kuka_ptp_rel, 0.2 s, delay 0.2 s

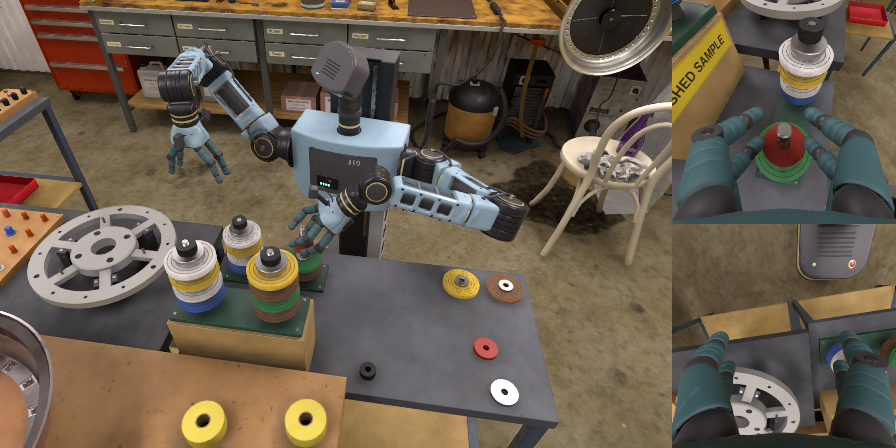R joints 13 136 16 108 -36 100 114, 329 -315 985, 0 0 -100, 0 100 0, 112, tips 19 -66 131, 19 66 131, -19 66 131, -19 -66 131. L joints 100 48 -74 123 -82 56 -78, 423 -14 919, 30 -71 -64, -92 -38 0, 40, tips 19 28 131, 19 -28 131, -19 -29 131, -19 30 131. Torso joints 440. Base. Camera 1088 273 1610, -71 -21 -67, -29 96 1

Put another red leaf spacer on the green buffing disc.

L: PTP_REL {A1 -0.44, A2 0.13, A3 -0.30, A4 0.35, A5 -0.66, A6 -0.39, A7 0.14}
L: GRIP(51.6)
L: SET_thumb({thumb_x 0.0, thumb_y 10.1, thumb_z 0.4})
L: SET_index({index_x 0.0, index_y -10.1, index_z 0.5})
L: SET_middle({middle_x 0.0, middle_y -10.1, middle_z 2.0})
L: SET_ring({ring_x 0.0, ring_y 9.4, ring_z 1.7})
